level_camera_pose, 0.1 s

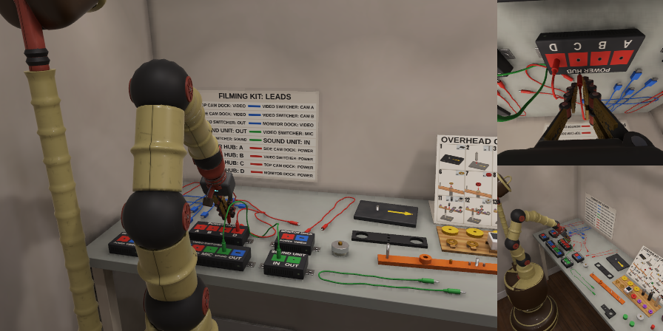R -88 592 1249, 14 86 49, -96 -1 29, 11. Base. Camera 1489, -1 33 94, 100 4 0
R478648562514586549404499529011 B500500500

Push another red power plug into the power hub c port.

R478645561514586548404499529007
